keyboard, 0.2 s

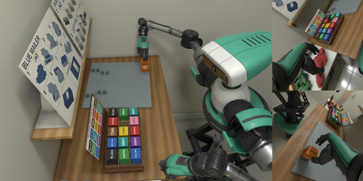R 55 901 1326, 1 100 0, 0 0 -100, 54, tips 15 12 125, 24 81 126, 6 82 125, -10 40 66, -21 39 59. L 136 783 410, 0 100 0, 85 0 -53, 60, tips 15 -9 125, 24 -84 126, 6 -84 125, -10 -40 66, -21 -39 59. Base. Camera 1026, -1 68 74, 100 1 0

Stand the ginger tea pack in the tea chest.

R> f3 x1
